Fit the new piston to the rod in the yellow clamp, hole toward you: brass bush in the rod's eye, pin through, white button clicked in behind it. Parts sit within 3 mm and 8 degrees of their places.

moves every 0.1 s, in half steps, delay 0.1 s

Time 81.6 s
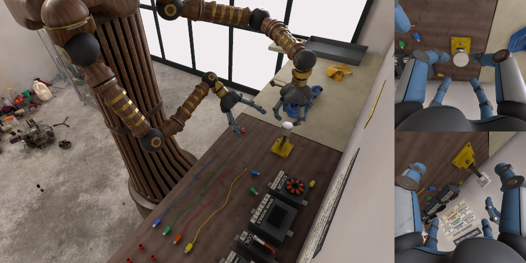C545 R549707468565557450546418465196t500390679i610500679m500609679r391500679e433691429 L594694458500600499482501598079t500549679i549500679m500450679r450500678e567620560

hold
hold
hold
hold
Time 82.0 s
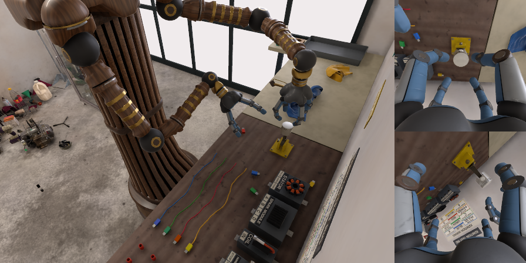C545 R549707468565557450546418465196t500390679i610500679m500609679r391500679e433691429 L594694458500600499482501598079t500549679i549500679m500450679r450500678e567620560

hold
hold
hold
hold
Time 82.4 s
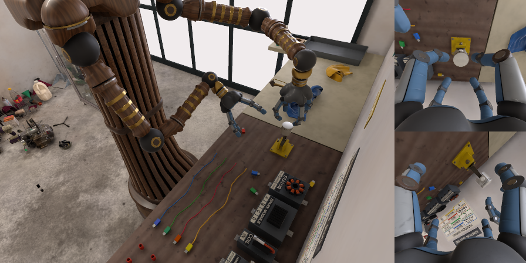C545 R549707468565557450546418465196t500390679i610500679m500609679r391500679e433691429 L594694458500600499482501598079t500549679i549500679m500450679r450500678e567620560

done
